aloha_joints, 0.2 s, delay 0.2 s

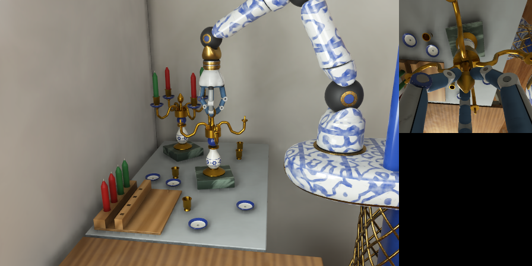R joints -7 18 -20 104 8 59 -171, 484 -66 1070, 1 1 -100, -91 41 0, 19, tips 0 -16 145, 14 8 145, -19 10 146. Torso joints 587. Base. Camera 258 1178 1395, 21 -93 -30, -98 -21 -3
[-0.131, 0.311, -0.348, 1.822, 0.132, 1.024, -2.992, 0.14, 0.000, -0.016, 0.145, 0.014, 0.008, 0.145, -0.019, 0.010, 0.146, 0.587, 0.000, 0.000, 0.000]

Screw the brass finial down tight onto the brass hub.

[-0.130, 0.297, -0.347, 1.817, 0.123, 1.047, -2.987, 0.03, 0.000, 0.002, 0.136, -0.008, -0.005, 0.131, 0.007, -0.004, 0.131, 0.586, 0.000, 0.000, 0.000]
